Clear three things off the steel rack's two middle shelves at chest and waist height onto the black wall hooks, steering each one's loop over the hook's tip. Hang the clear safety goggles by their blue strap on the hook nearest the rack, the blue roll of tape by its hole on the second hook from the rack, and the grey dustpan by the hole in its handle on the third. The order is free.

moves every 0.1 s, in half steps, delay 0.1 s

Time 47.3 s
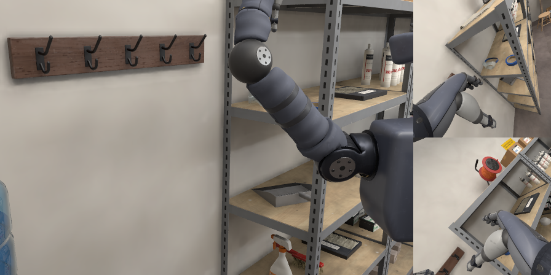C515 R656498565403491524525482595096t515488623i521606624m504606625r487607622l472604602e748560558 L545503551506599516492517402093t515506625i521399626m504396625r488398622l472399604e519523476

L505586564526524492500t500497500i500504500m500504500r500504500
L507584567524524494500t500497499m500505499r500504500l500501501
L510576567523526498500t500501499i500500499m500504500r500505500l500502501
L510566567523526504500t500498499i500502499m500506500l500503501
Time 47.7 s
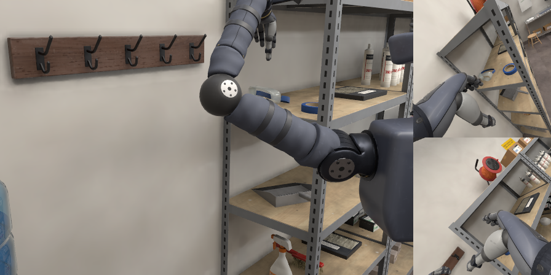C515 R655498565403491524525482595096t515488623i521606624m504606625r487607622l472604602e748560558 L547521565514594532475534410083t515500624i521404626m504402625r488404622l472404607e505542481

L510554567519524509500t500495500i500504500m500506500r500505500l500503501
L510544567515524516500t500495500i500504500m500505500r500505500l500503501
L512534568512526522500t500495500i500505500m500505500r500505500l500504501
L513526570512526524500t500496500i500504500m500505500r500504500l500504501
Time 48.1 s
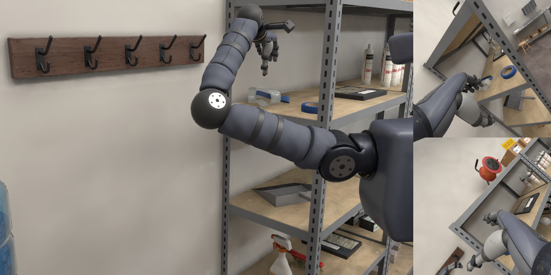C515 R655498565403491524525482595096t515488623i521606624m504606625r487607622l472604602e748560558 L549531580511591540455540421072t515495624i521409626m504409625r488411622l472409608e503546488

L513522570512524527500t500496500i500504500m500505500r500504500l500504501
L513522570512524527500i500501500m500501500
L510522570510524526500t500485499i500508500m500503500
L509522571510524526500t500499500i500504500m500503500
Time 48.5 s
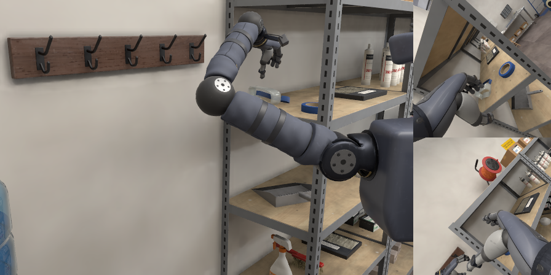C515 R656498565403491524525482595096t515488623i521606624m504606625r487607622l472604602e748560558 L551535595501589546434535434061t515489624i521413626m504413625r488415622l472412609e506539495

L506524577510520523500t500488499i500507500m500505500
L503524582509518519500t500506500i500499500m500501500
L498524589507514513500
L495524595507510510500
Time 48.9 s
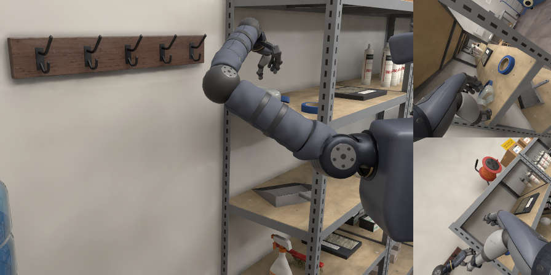C515 R655498565403491524525482595096t515488623i521606624m504606625r487607622l472604602e748560558 L551540613495586551421528445056t515487624i521417626m504416625r488415622l472413609e510534508

L491526599505508506500
L486526603504506504500
L483524603504504502500
L485522596504504502500
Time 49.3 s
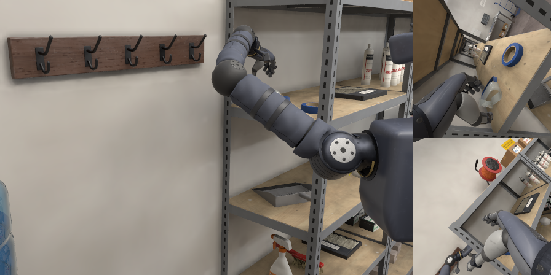C515 R655498565403491524525482595096t515488623i521606624m504606625r487607622l472604602e748560558 L549545635495584554417527450060t515490624i521416626m504415625r488415622l472413609e516534525

L488520582e528522575
L492516565503502500500e525524562
L493510545
L495506527
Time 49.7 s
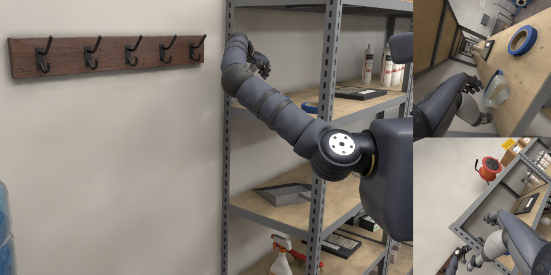C515 R656498565403491524525482595096t515488623i521606624m504606625r487607622l472604602e748560558 L547549650496583555417527452060t515490624i521416626m504415625r488415622l472413609e522538539

L498502513
L498500504501500501500
hold
hold
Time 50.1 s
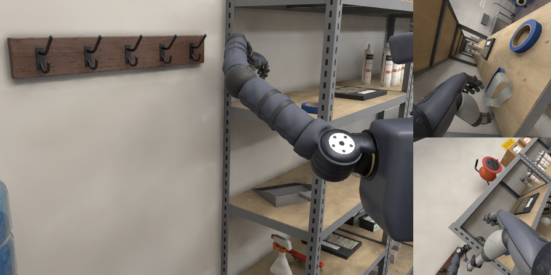C515 R656498565403491524525482595096t515488623i521606624m504606625r487607622l472604602e748560558 L546549651495583556416527452060t515490624i521416626m504415625r488415622l472413609e523538541

L501500501
L504502504501500501500
L508506509503500503500
L515512519505500506500
L522516529510500507500
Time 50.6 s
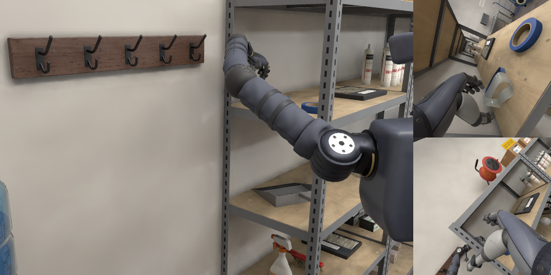C515 R655498565403491524525482595096t515488623i521606624m504606625r487607622l472604602e748560558 L547550653494582557416526453060t515490624i521416626m504415625r488415622l472413609e524538542

L524522535510502507500
L520526536508502509500
L513526532507500507500
L509528524505500506500
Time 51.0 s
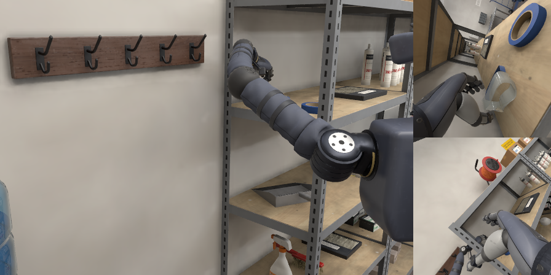C515 R656498565403491524525482595096t515488623i521606624m504606625r487607622l472604602e748560558 L552555660490578562414524455060t515490624i521416626m504415625r488415622l472413609e527540546

L502528517
L499528514
L497526511
L498524510
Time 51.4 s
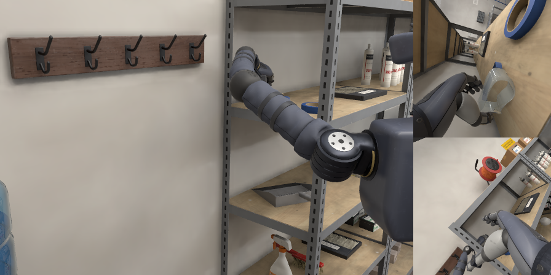C515 R655498565403491524525482595096t515488623i521606624m504606625r487607622l472604602e748560558 L552561664488577563413523456060t515490624i521416626m504415625r488415622l472413609e528543549

L498516507
L500510506
hold
hold
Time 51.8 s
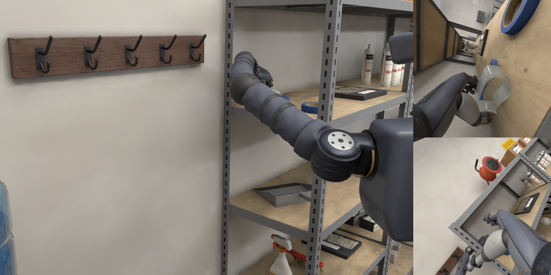C515 R655498565403491524525482595096t515488623i521606624m504606625r487607622l472604602e748560558 L552564666488577563414523456060t515490624i521416626m504415625r488415622l472413609e528545550

hold
Lt500494500i500505500m500505500r500505500l500505500
hold
Li500505500m500505500r500505500l500505500
Lt500496500i500505500m500505500r500505500l500505500
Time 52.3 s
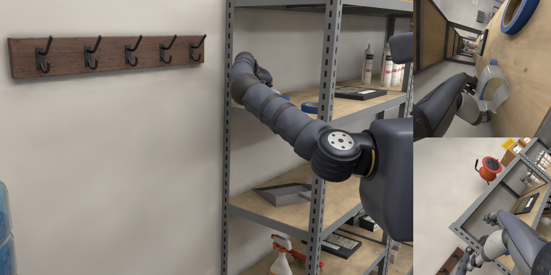C515 R655498565403491524525482595096t515488623i521606624m504606625r487607622l472604602e748560558 L552564666488577563414523456050t515485624i521421626m504420625r488419622l472418609e528545550

Lt500497500i500505500m500505500r500505500l500505500
Lt500497500i500505500m500505500r500505500l500505500
Lt500501500i500501500m500505500r500499500l500505500
Li500499500m500505500l500505500
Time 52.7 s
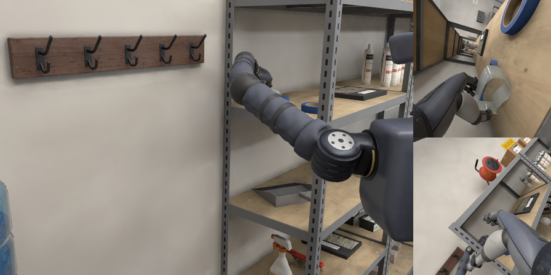C515 R656498565403491524525482595096t515488623i521606624m504606625r487607622l472604602e748560558 L552564666488577563414523456044t515485624i521425626m504426625r488423622l472424609e528545550

Lt500499500i500501500m499500500r500501500l500505500
Lt500491499i500505499m500500499r500501500
Lt501484498i500508499m500502499r500502500
Lt501481497i500509498m500505499r500503500
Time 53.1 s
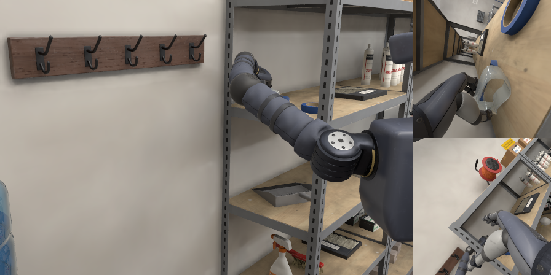C515 R655498565403491524525482595096t515488623i521606624m504606625r487607622l472604602e748560558 L552564666488577563414523456042t515483624i521427625m504426625r488422622l472429609e528545550

Li500507499m500505499
Lt502482497i500507499m500506499l500502500
Lr500504499
hold
hold
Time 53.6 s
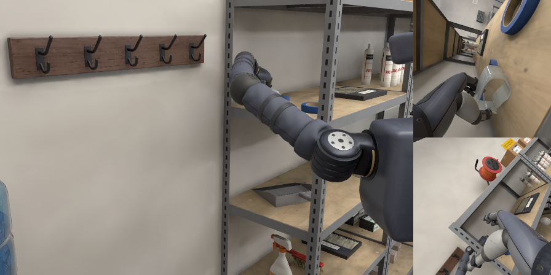C515 R656498565403491524525482595096t515488623i521606624m504606625r487607622l472604602e748560558 L552564666488577563414523456040t515483624i521429625m504427625r487423622l472431609e528545550

L500496497
L499490496
L497480491
L496470484
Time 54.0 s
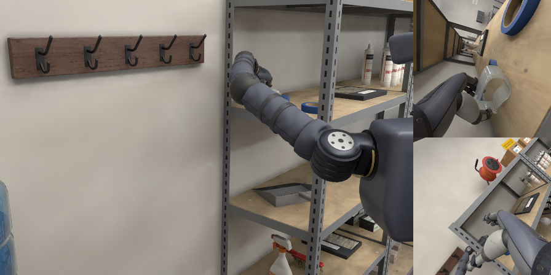C515 R655498565403491524525482595096t515488623i521606624m504606625r487607622l472604602e748560558 L552563665488577563413523456040t516483624i521429625m504428625r487424621l472431609e528544549

L494466470501498499500
L490464457503498500500
L484468439504498502500t500481496r500502500
L480474423506498500500
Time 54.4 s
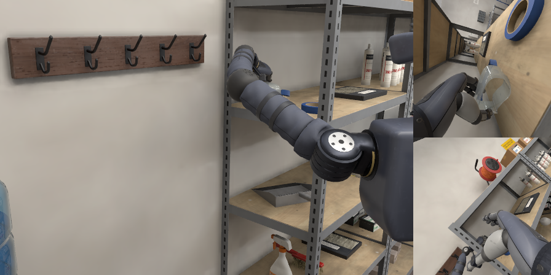C515 R656498565403491524525482595096t515488623i521606624m504606625r487607622l472604602e748560558 L550556659487576564414524455040t516483624i521429625m504428625r487424621l472431609e522540541

L475486409507496499500
L471492398507496499500
L471494393506496500500
L474496393507496502500e451522398
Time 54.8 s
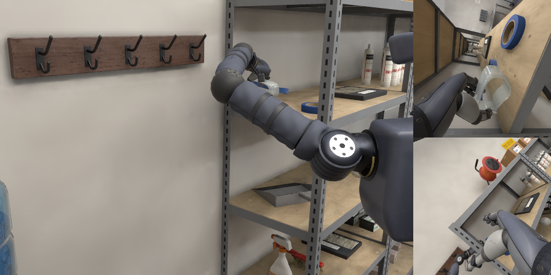C515 R655498565403491524525482595096t515488623i521606624m504606625r487607622l472604602e748560558 L545553639486572568415526454040t516483624i521429625m504428625r487424621l472431609e509541520

L476496397508496500500
L475494403510494499500t499482496
L475492414514492501500
L476488430517490501500
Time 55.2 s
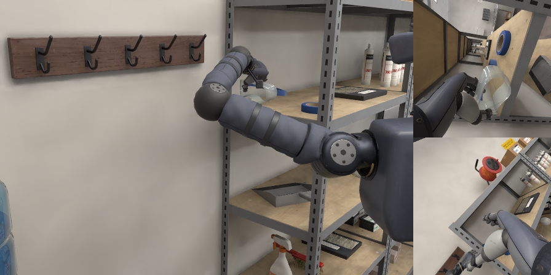C515 R656498565403491524525482595096t515488623i521606624m504606625r487607622l472604602e748560558 L539552618483567573417530453040t515483624i521429625m504427625r487423621l472431609e500552500

L477484445521488499500
L479480460527486500500
L483480470530484500500
L484478474533484500500
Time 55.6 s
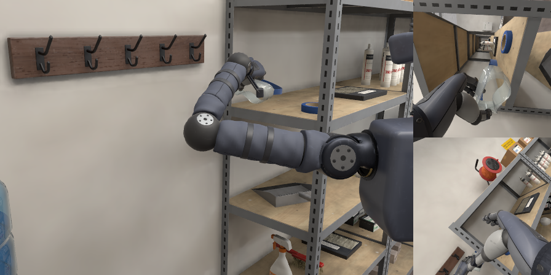C515 R655498565403491524525482595096t515488623i521606624m504606625r487607622l472604602e748560558 L534548607476553581422539452040t515483624i521429625m504427625r487423622l472431609e497569493

L484476474535484500500
L483474475535484500500
L481476477533484500500
L481476477533482500500
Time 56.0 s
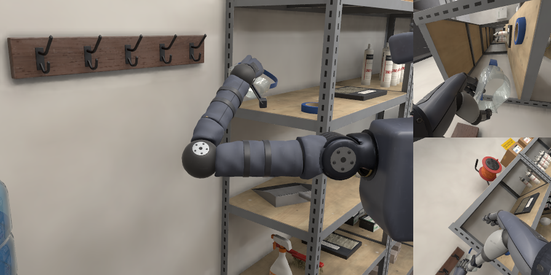C515 R655498565403491524525482595096t515488623i521606624m504606625r487607622l472604602e748560558 L530542602466531589427551454040t515483624i521429625m504427625r487423622l472431609e497584491

L484476477534482498500
L484478477535484500500
L482478478535484500500
L482478478534484498500
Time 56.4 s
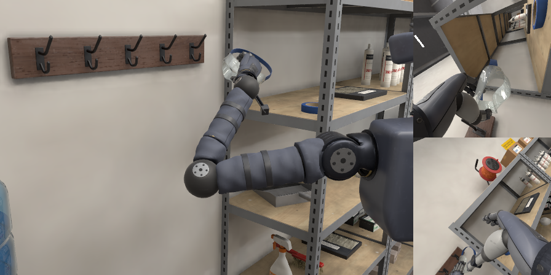C515 R655498565403491524525482595096t515488623i521606624m504606625r487607622l472604602e748560558 L526536597455509589433563460040t515483624i521429625m504427625r487423622l472431609e499597492

L482476478533482500500e515554516
L481476479534482501500e519556523
L485480481533482500500
L486484483530480497500
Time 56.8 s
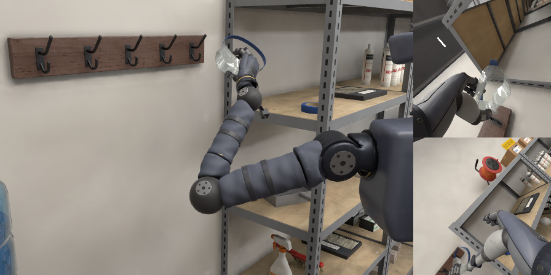C515 R655498565403491524525482595096t515488623i521606624m504606625r487607622l472604602e748560558 L522531592444488582438572469040t515483624i521429625m504427625r487423622l472431609e503609497

L488488487526476495500
L490492490521474494500
L493496493517472492500
L497498494516470491500
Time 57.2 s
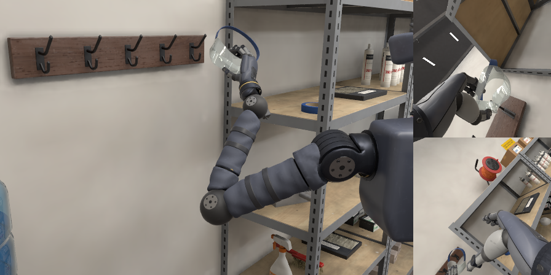C515 R655498565403491524525482595096t515488623i521606624m504606625r487607622l472604602e748560558 L519528589431478568447580472040t515483624i521429625m504427625r487423622l472431609e511620509

L497500494516468491500
L496502496515468489500
L494502497515468489500
L496500496515470489500
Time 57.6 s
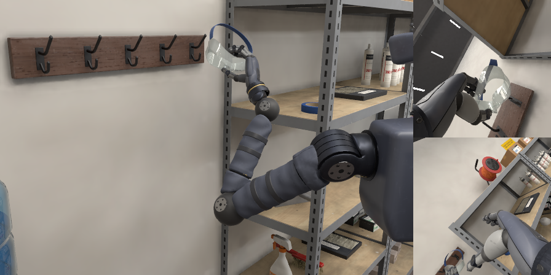C515 R655498565403491524525482595096t515488623i521606624m504606625r487607622l472604602e748560558 L517528587415477548460587471040t515483624i521429625m504427625r487423622l472431609e521627525

L496500496515470489500
L494502497513470488500
L496500496512474492500e541506541
L497500497510480493500
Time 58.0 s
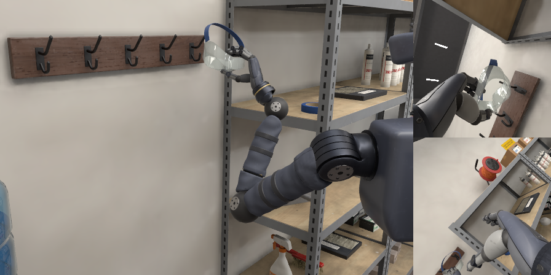C515 R655498565403491524525482595096t515488623i521606624m504606625r487607622l472604602e748560558 L516529586405481527474592472040t515483624i521429625m504427625r487423622l472431609e533630536

L497500497506486495500
L497500497504492496500
Lt501481497i500505500
hold
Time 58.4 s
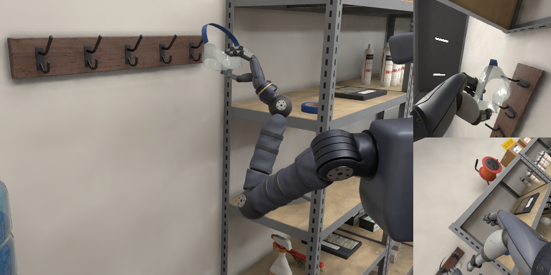C515 R655498565403491524525482595096t515488623i521606624m504606625r487607622l472604602e748560558 L515529585403483517479594475040t515483624i521429625m504427625r487423622l472431609e536630539

hold
L494500505
L488500511501500501500
L477502519
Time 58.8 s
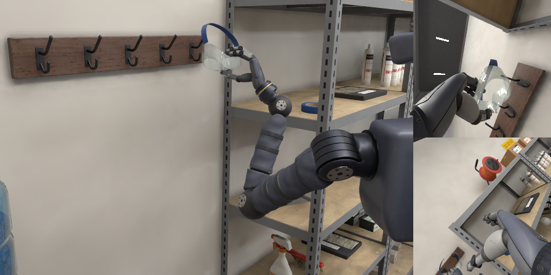C515 R656498565403491524525482595096t515488623i521606624m504606625r487607622l472604602e748560558 L515529586403483517479594475040t515483625i521429625m504428625r487423622l472431609e536630539

L468504527504502502500
L462506535504502502500
L460508540506502503500e493498495
L463514540508500503500e496500496
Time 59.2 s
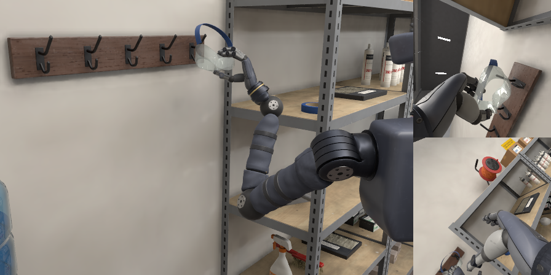C515 R655498565403491524525482595096t515488623i521606624m504606625r487607622l472604602e748560558 L508530592403482517478595477040t515483625i521429625m504428625r487423622l472431609e535630538

L468520536508500503500
L475526532510500502500
L481530529513500502500
L483532529514498503500
